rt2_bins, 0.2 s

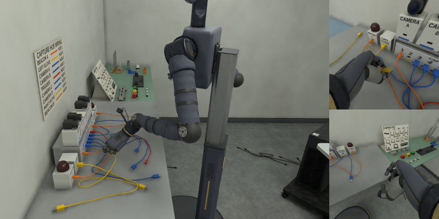R 264 -371 241, 19 49 -85, 93 -36 0, 17, tips 17 24 106, 17 69 108, 6 43 74, -10 40 66, -21 39 60. L 377 318 63, 52 -19 -83, -24 -97 7, 0, tips 16 -36 124, 16 -61 125, 5 -40 64, -9 -38 59, -20 -38 54. Base. Camera -223 1288 776, 28 -87 -40, -94 -33 5

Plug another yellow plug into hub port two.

0 128 128 128 128 128 128 209 128 128 128 128 128 128 128 128 128 128 128 128 128 128 128 140 125 128 129 129 156 255 128 128 128 128 128 128 128 128 128 128 128 128 128 128 128 128 128 128
